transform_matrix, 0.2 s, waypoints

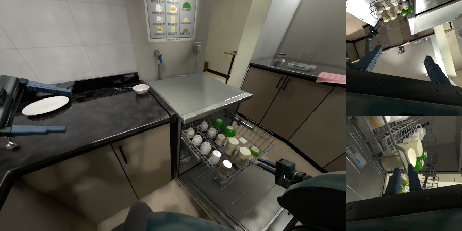R 321 -534 677, 87 18 -46, 47 -1 88, 17. L 405 185 1067, 25 -87 -43, 87 0 49, 92. Base. Head -14 37. Camera 113 -20 1224, 78 -19 -60, -24 -97 0
right matrix: -0.152 0.468 0.871 0.321 0.985 -0.007 0.175 -0.534 0.088 0.884 -0.459 0.677; gripper: 0.017
left matrix: 0.426 0.871 0.246 0.405 0.499 0.001 -0.867 0.185 -0.755 0.492 -0.434 1.067; gripper: 0.092
base: 0.000 0.000 0.000
head: -0.245 0.645

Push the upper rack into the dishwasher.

right matrix: -0.145 0.453 0.880 0.370 0.986 -0.007 0.166 -0.521 0.081 0.892 -0.445 0.675; gripper: 0.013
left matrix: 0.425 0.871 0.246 0.406 0.499 0.001 -0.866 0.184 -0.755 0.491 -0.435 1.067
head: -0.242 0.645
